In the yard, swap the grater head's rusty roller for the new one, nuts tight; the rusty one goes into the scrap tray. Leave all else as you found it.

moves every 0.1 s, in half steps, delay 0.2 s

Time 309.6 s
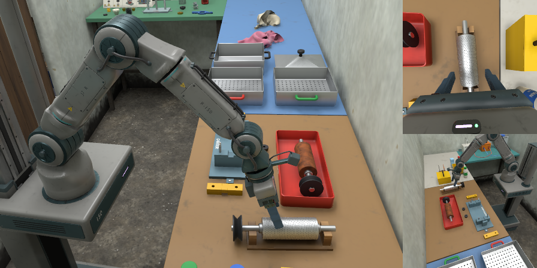C533 R540679420532594488497488401071e456567442

hold
R506520501
R514542500
R516548500
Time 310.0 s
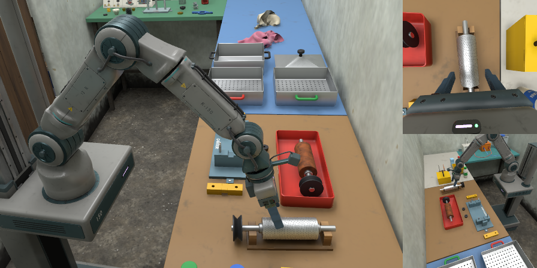C533 R540679421532594488497488401071e456567442

R514542498
R510534497
R510528497
R506514499
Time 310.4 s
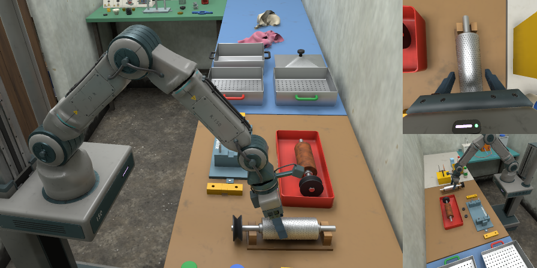C533 R543689420532594488497488401071e462573441

R502504500
hold
hold
R498500500500500500460
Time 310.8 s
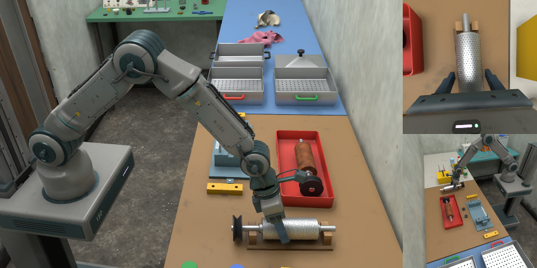C533 R545692420532594488497488401071e464575441

R498500500500500500460
R500500500500500500460
R500500502500500500490
R500496500500500500490
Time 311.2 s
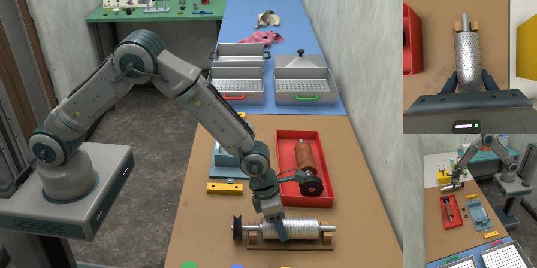C533 R545692420532594488497488401055e464575441

R500478500500500500490
R500454500500498500500
R500422502498488500500
R497400506498474502500
R493396523498462502500
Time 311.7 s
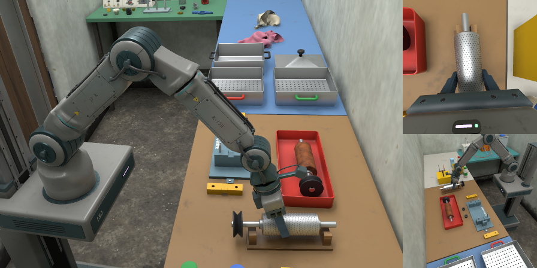C533 R545686420532594489499489401055e463573441

R488406542498456502500
R480436571498456502500
R475466592498456502500
R470486603498458502500
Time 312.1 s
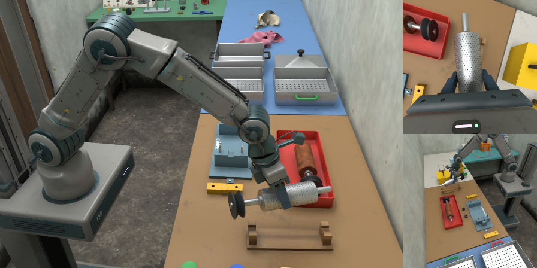C533 R543667427532595497528488405055e452565437

R470492605498462500500
R470494605500464498500
R470496603500464498500
R472496601500462498500
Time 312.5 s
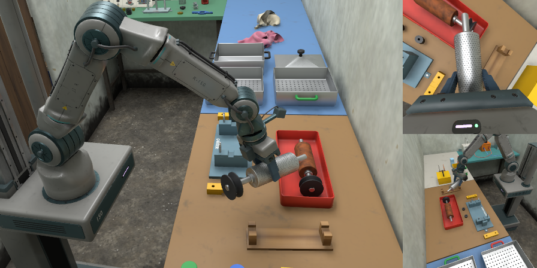C533 R536665449530595505555487418055e447560441

R470496603500462498500
R470496603499464496500
R470494601499464494500
R470494601499464494500
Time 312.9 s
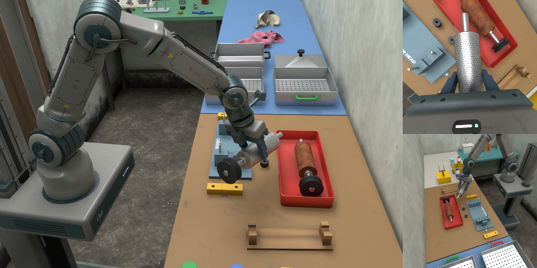C533 R530666471529595513576486437055e445558445

R470494603499464494500
R470494603501462494500
R470494601501462494500
R469498599501464492500
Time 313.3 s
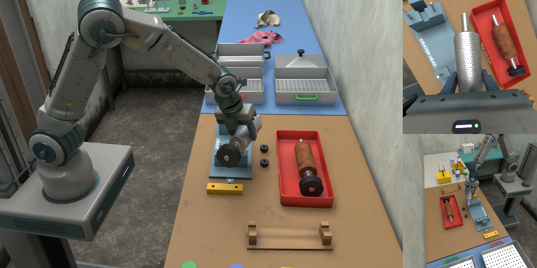C533 R524666494528594521590482461055e444557450

R471506595501468492500
R477534570501476494500
R487558538501486496500
R496560513
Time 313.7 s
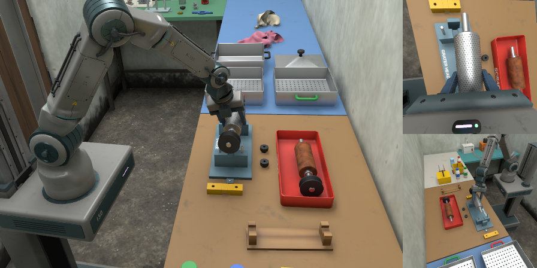C533 R518668515527592528596477485055e447559455

R498542500
R497520496
hold
hold
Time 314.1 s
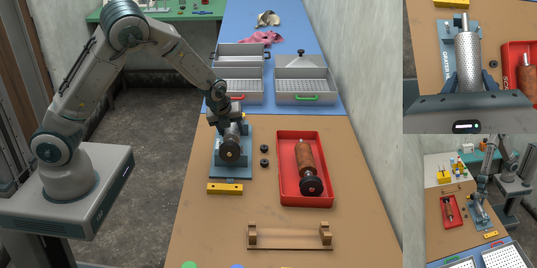C533 R517680518527592530596476489055e454564460

hold
hold
hold
R498492498
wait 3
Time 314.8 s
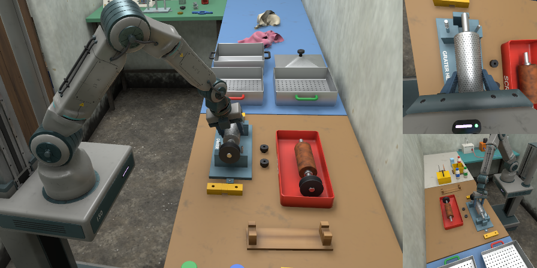C533 R517680518527592530596476488055e454564460

R500506498
R499518496502498500500
R500520498
R500516498
R498514500
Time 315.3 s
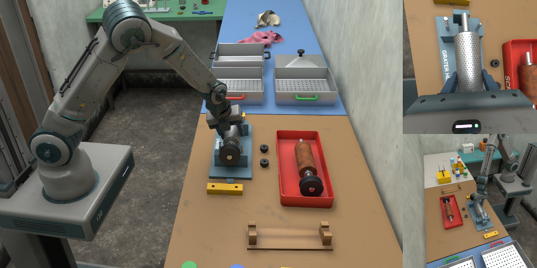C533 R517683518526592530596476489055e456565460

R498514498
hold
R499502496
hold
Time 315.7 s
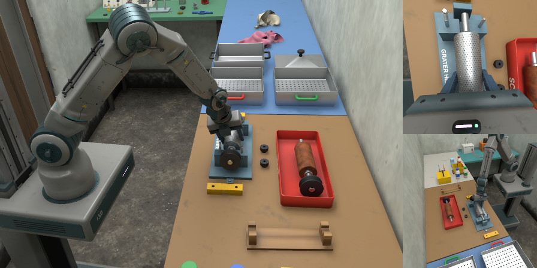C533 R517687518526591531596476490055e458567461

hold
R500504500502502500511
hold
hold
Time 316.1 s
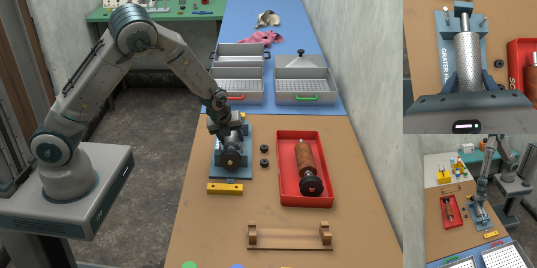C533 R517687518526592530597476490055e458567462

hold
R498498498
R493480493
R488458486
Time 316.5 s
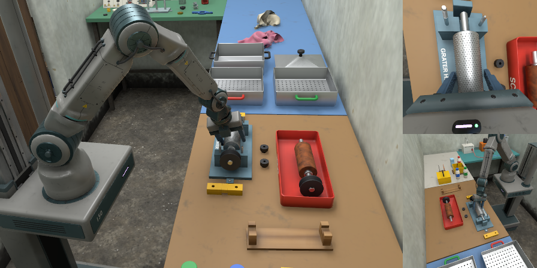C533 R517688518526591531596476489066e458567462

R485434478500510502500
R482424472503524506500
R475438449504546512500
R467462420504564516500
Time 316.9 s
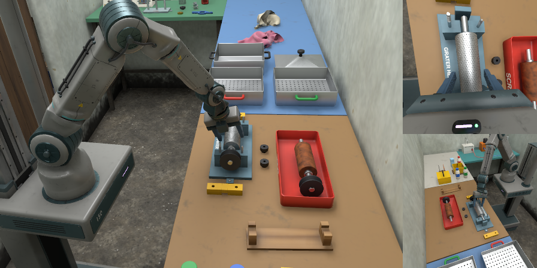C533 R515679515527591530596476486066e452562458

R462482404506570515500
R460494401506568513500
R460500399505564509500
R460504401505564507500
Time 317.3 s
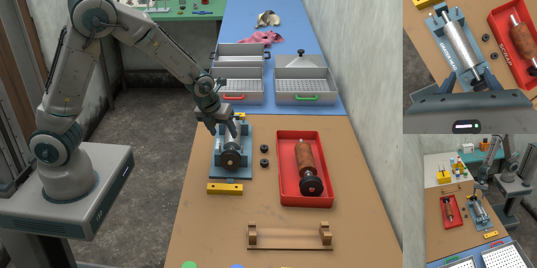C533 R508670500529593521583486447066e437553457

R462516404507572505500
R466534414507576505500
R478560441508574503500
R489580465508570501500
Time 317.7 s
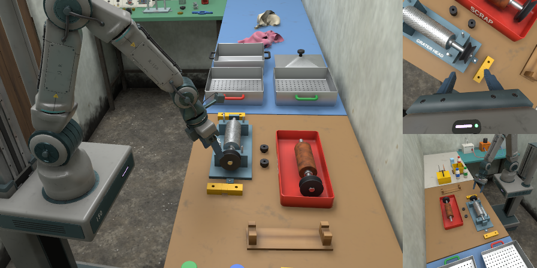C533 R499671478532594510546494412066e426549457

R498574484506554499500
R499552496504536497500
R500526498502518498500
R500510498
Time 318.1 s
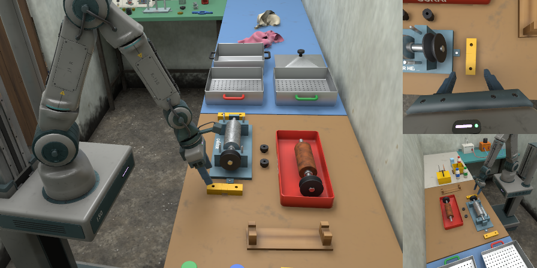C533 R496686469533594499498500400066e435553468

hold
hold
R500512500500500500476
R502526500
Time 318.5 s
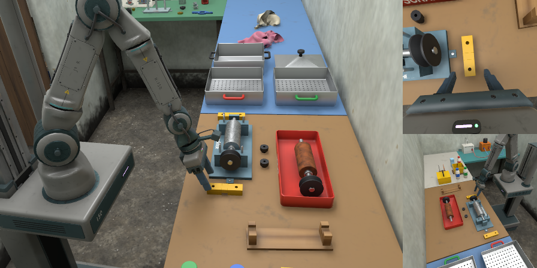C533 R496690469534594497490500400066e438555472

R502534500
R502532500
R500526500
R500520500
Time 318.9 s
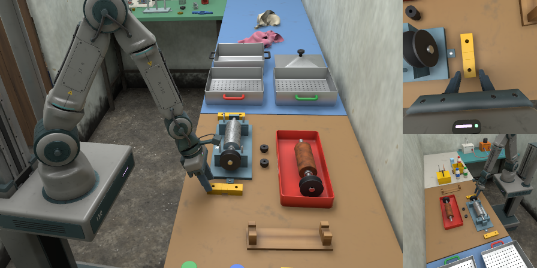C533 R496694469533594497490500401042e443558473

hold
R500502500
hold
hold
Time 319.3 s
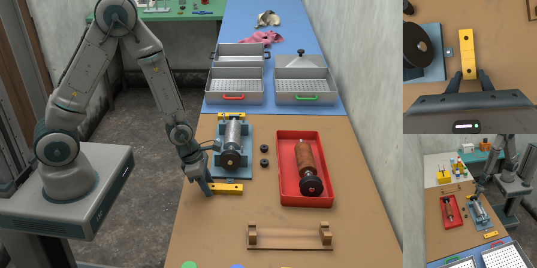C533 R496699469533594497490500401042e447561474

hold
R500500500498500500460
R500500500498500500460
R500500500500500500469
hold
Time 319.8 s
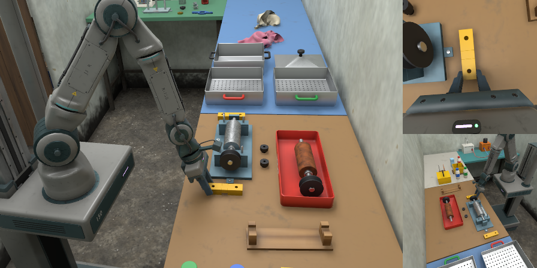C533 R496699469533594496490500401029e447561475

R500496500
R500478500
R500452500
R500424500
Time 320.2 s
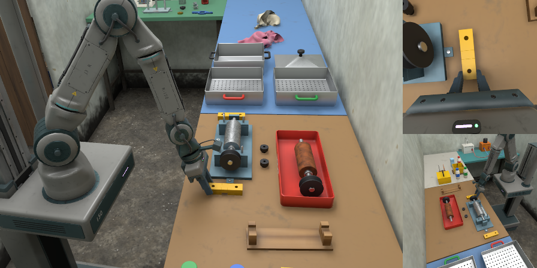C533 R496698469533594496490500401029e447560475

R498404502
R502398516
R507408533
R513438565
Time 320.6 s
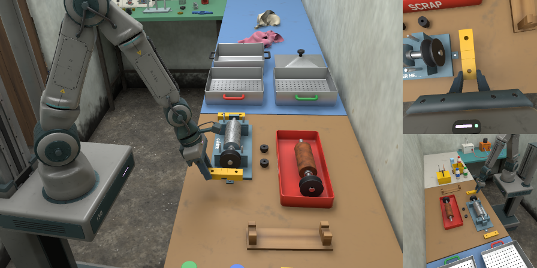C533 R496681469533594497490500401029e433552471

R519470590
R522490602
R520500600
R515508577
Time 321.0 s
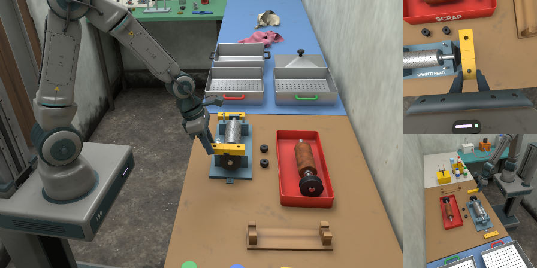C533 R499670485533594496490499401029e422549473

R509514547
R505510522
hold
R500500500
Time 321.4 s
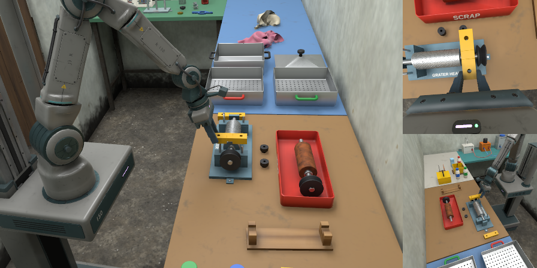C533 R502672499533594496490499401029e425552483

hold
hold
hold
R500506498500500498500
R500516498
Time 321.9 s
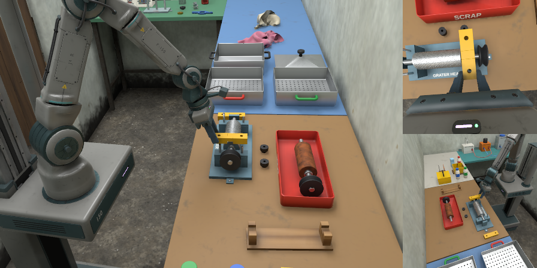C533 R502672499533594496490500401029e426552483

R502522500
R500526500
R502540500500500502500
R502552500
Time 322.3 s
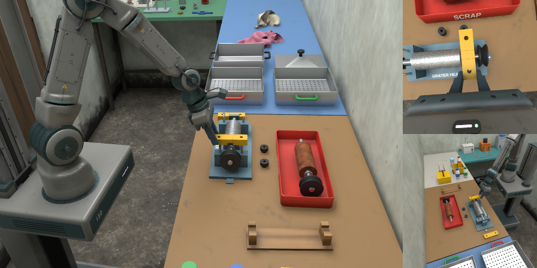C533 R502673499535594496490500401029e426553485

R502562500
R506502501500500500500
R506502501
hold
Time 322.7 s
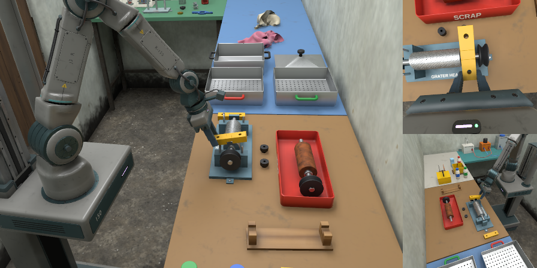C533 R502675499537593496490500401029e426553487

hold
hold
R502496500501500508500
R502496498502500516500
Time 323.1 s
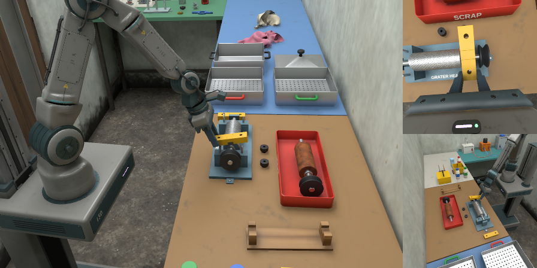C533 R503675499537593496490500401029e427554487

R502494498503498520500
R500494498502498518500
R500496500501500510500
R500498500501500504500
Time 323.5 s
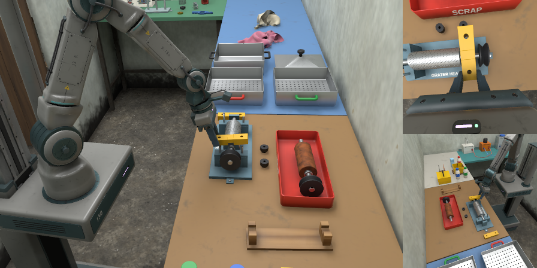C533 R503675499527596497490500400029e430554482

hold
hold
hold
hold
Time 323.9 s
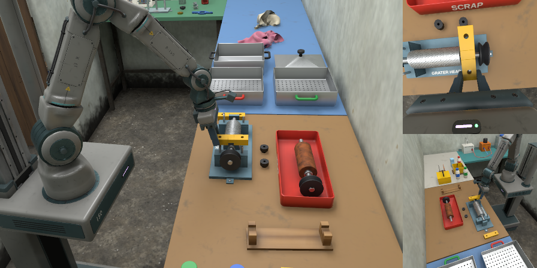C533 R503674499521598498490500400029e432554481

R500500498
R500502498
hold
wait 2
R500502500
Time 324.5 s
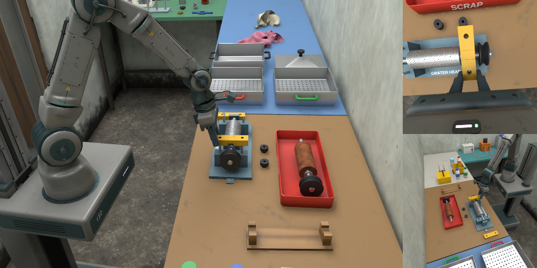C533 R503675499521598498490500400029e432554481

R500506500
R500508500
R500508500
hold
hold
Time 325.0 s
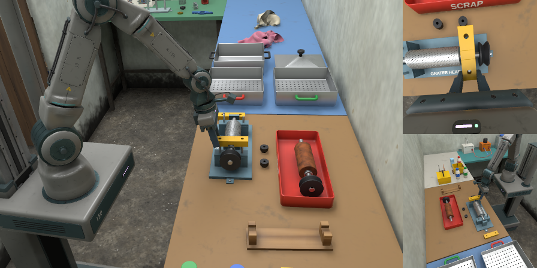C533 R503676499521598498490500400029e433554481

hold
R500506500
R500516500
R500522500
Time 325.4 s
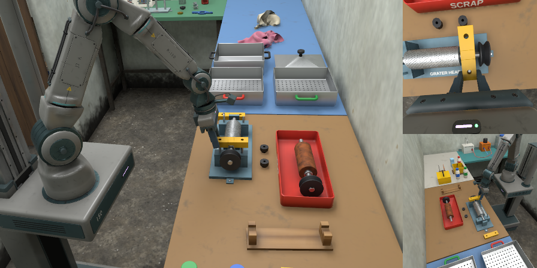C533 R503677499521598498490500400029e434555481

R500524500
R500526498
R500524498
R500514500
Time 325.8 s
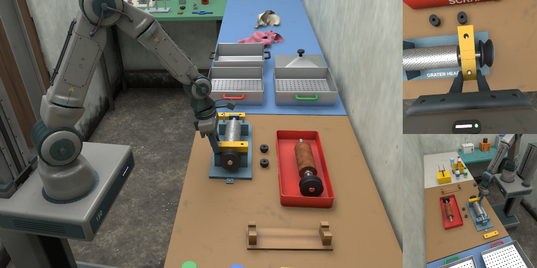C533 R503682499521598498490500400029e436556483

hold
hold
R500504500500500500510
R500504500500500500507
hold
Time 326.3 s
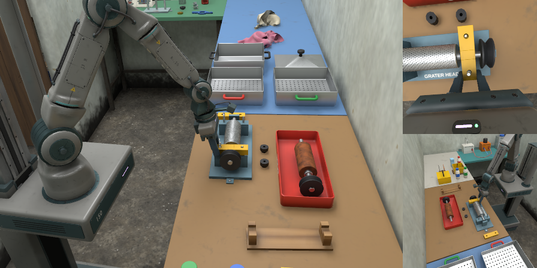C533 R503684499521598498490500400029e438558484

R500500500
R500486500
R500462500
R499442510500500498500
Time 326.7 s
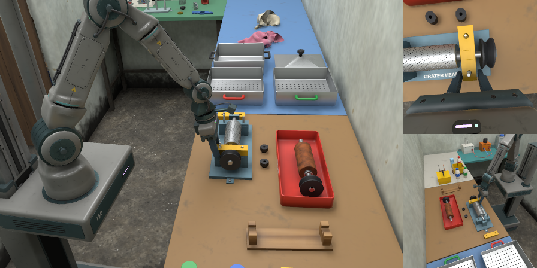C533 R503685499521598498490500400036e438558484

R500434528499500496500
R504446556499500496500
R506472586499500494500
R507492606499500494500
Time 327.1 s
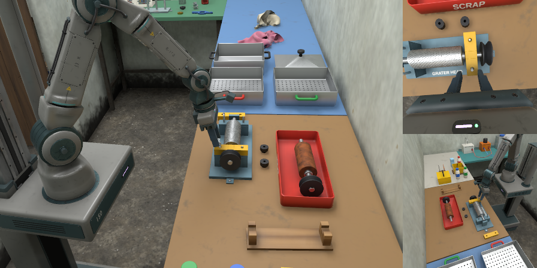C533 R503674502523597498490500400036e431554482

R506498612499500494500
R507498610499500494500
R507500608501500494500
R505500608501500494500
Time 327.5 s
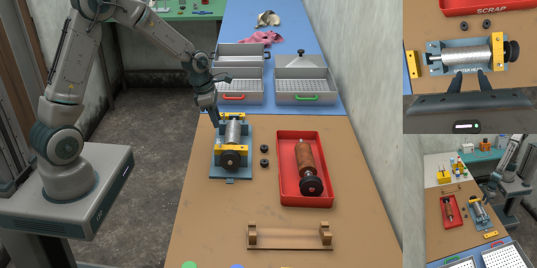C533 R504670523527596497490500400036e430557492

R505500610501500494500
R505498610501500492500
R505498608499500492500
R505506606499500494500
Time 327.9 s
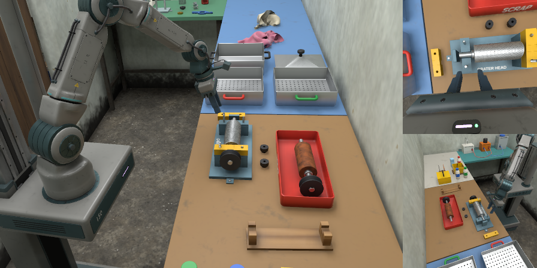C533 R506670547531595497490500401036e430564505

R506522602501500494500
R507546582501500492500
R505574550499500492500
R503582524499500492500
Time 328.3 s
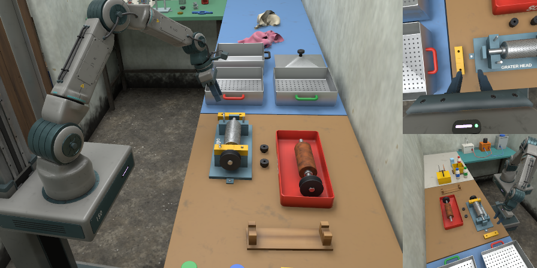C533 R507672570536593496490500401036e430575519

R503568508
R500542500502498498500
R500518498
hold
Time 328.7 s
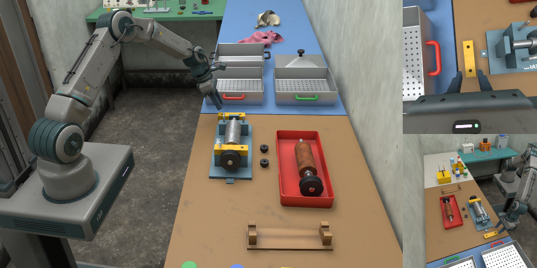C533 R508688577540591495489499401036e431586529

hold
hold
hold
R500512498500500500506
R500526498
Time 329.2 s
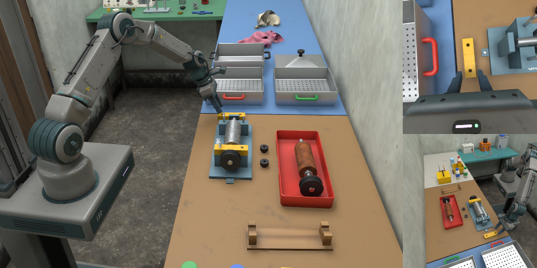C533 R508690577541591496490500401036e431587529

R500534500
R500532500
R500526498
R500518500
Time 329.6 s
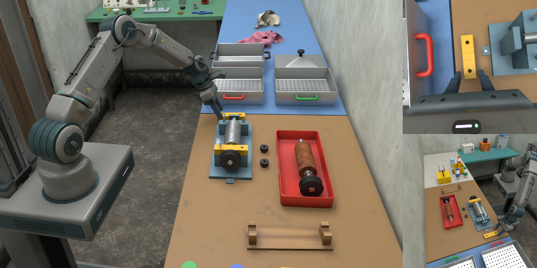C533 R508695577541591496490500401042e432590531

R500510498
hold
hold
R500500500
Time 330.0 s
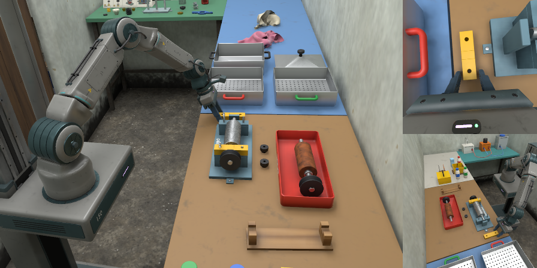C533 R508699577541591496490500401042e432592532

R500500500500498500460
R500500500500498500460
R500498500500500500463
hold
R500496500
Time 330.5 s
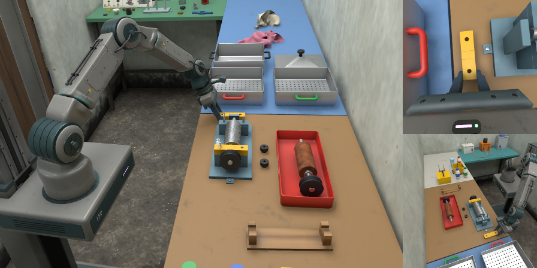C533 R508699577541591496491500400029e432592532

R500476498
R500452498
R500424498
R500404498
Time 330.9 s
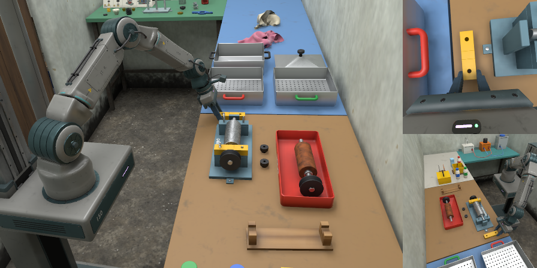C533 R508697577540591496491500400029e432591531

R500398484500502498500
R499406464
R501438433
R503468409
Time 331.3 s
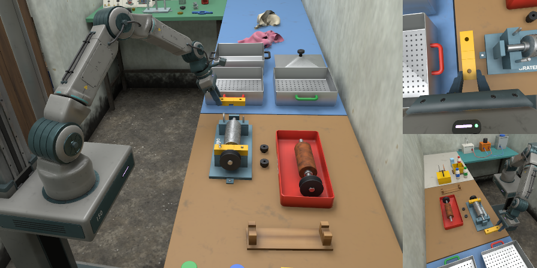C533 R508679576541591496490500401029e429581525

R502490397
R500498401
R501508423
R501514449
